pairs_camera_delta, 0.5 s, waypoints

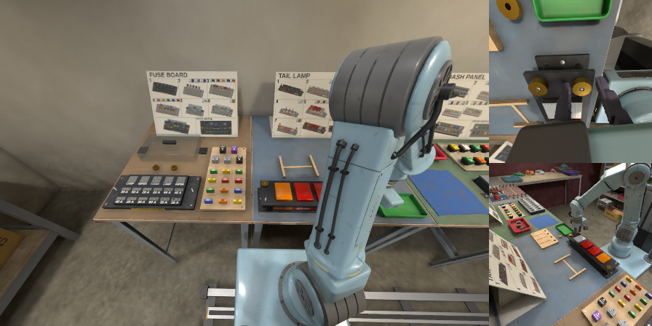R 406 107 571, -1 65 76, 17 75 -64, 35. Base. Camera 575, 0 -66 -76

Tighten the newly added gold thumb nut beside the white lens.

position x=-12 y=+8 z=-8 rotation rx=+0.3 ry=-41.2 rz=-47.3 | base forward=+0 left=+0 turn_left=+0.0
